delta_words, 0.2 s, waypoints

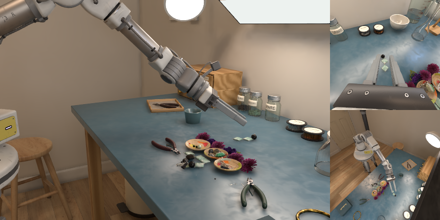R 218 267 839, 81 57 -12, -15 0 -99, 26. Camera 329, 0 27 96, 100 1 0

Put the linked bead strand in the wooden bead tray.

R right 1 down 7 ccw 5 open 1
